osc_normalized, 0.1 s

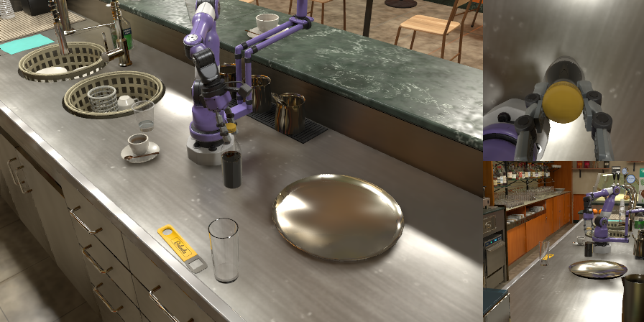R 169 -60 170, 28 11 -95, 36 -93 0, 30. Camera 998 -745 820, -62 54 -57, 67 74 -3

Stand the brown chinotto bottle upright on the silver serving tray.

[-0.001, -0.001, 0.002, 0.001, 0.001, 0.012, 0.52]
